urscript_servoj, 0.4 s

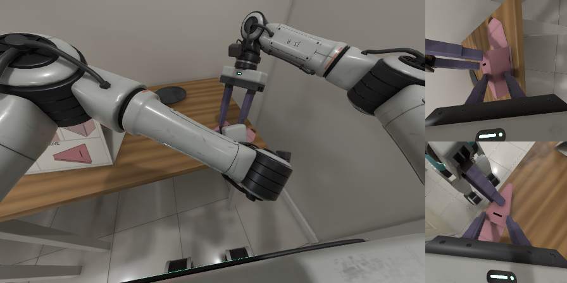R joints 92 25 -83 63 -65 104 -83, 492 -122 86, -36 26 -90, 79 60 -14, 60. L joints 102 -12 -106 107 -127 101 37, 444 -78 58, 80 10 -60, -59 -7 -80, 49. Torso joints 237. Base. Head -9 49. Camera 146 -11 404, 65 -10 -75, -15 -99 0
servoj([1.6140, 0.4422, -1.4529, 1.1006, -1.1396, 1.8205, -1.4442]) # right
rq_move(134) # right
servoj([1.7834, -0.2086, -1.8565, 1.8639, -2.2132, 1.7576, 0.6470]) # left
rq_move(158) # left
set_torso([0.237])
set_base([0.000, 0.000, 0.0000])
set_head([-0.1488, 0.8486])

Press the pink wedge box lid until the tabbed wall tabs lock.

servoj([1.5999, 0.4384, -1.4675, 1.0965, -1.1434, 1.8348, -1.4425]) # right
rq_move(135) # right
servoj([1.7779, -0.2131, -1.8686, 1.8587, -2.2264, 1.7542, 0.6540]) # left
set_head([-0.1470, 0.8482])
